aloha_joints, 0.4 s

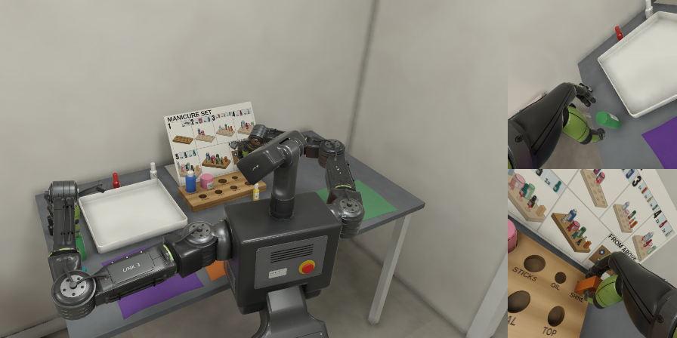R joints 98 23 -97 70 70 -63 43, 658 -105 78, 3 -9 -100, 99 17 1, 20, tips 15 26 125, 24 61 125, 6 62 126, -10 43 56, -22 42 51. L joints 95 110 -74 109 86 -74 15, 332 559 136, 0 0 -100, -96 -27 0, 56, tips 15 -11 125, 23 -82 126, 6 -82 126, -10 -41 66, -21 -39 60. Torso joints 276. Base. Camera -775 376 967, 81 -29 -51, -31 -95 5
[1.655, 1.917, -1.294, 1.902, 1.498, -1.286, 0.264, 0.58, 0.015, -0.011, 0.125, 0.023, -0.082, 0.126, 0.006, -0.082, 0.126, -0.010, -0.041, 0.066, -0.021, -0.039, 0.060, 1.717, 0.395, -1.695, 1.227, 1.217, -1.099, 0.749, 0.21, 0.015, 0.026, 0.125, 0.024, 0.061, 0.125, 0.006, 0.062, 0.126, -0.010, 0.043, 0.056, -0.022, 0.042, 0.051, 0.276, 0.000, 0.000, 0.000]

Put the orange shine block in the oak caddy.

[1.655, 1.917, -1.294, 1.902, 1.499, -1.287, 0.263, 0.58, 0.015, -0.011, 0.125, 0.023, -0.083, 0.125, 0.006, -0.082, 0.126, -0.010, -0.041, 0.067, -0.021, -0.039, 0.060, 1.719, 0.396, -1.722, 1.233, 1.219, -1.077, 0.765, 0.06, 0.018, 0.041, 0.121, 0.022, 0.052, 0.122, 0.006, 0.057, 0.124, -0.010, 0.043, 0.056, -0.022, 0.042, 0.051, 0.275, 0.000, 0.000, 0.000]
